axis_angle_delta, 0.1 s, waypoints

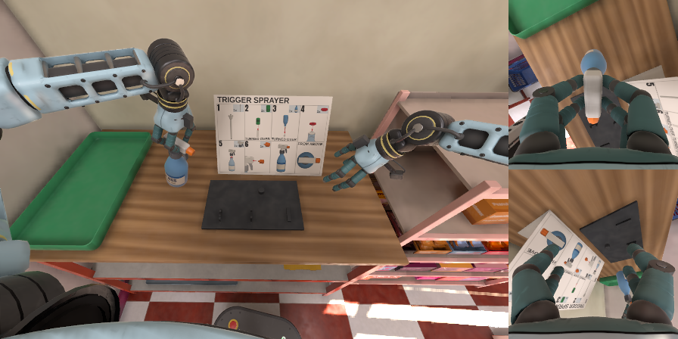R 530 -144 197, 15 48 -86, -95 32 1, 93, tips 19 -55 131, 19 55 131, -19 54 131, -19 -54 131. L 480 312 266, 6 32 -95, 97 -23 -1, 17, tips 19 16 130, 19 -17 130, -19 -16 131, -19 17 130. Head 12 50. Camera 130 16 628, 63 13 -77, 21 -98 0

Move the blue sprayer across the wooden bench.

right position: 0.0 -0.1 0.0; rotation: 0.48 -0.77 -0.43 0.7; gripper: 9.3; thumb: 0.0 0.0 0.0; index: 0.0 0.0 0.0; middle: 0.0 0.0 0.0; ring: 0.0 0.0 0.0
left position: -1.0 2.1 -1.5; rotation: -0.93 0.24 -0.29 18.8; gripper: 0.2; thumb: 0.0 -3.0 -1.8; index: 0.0 4.5 -3.3; middle: 0.0 4.4 -3.3; ring: 0.0 -4.4 -3.3
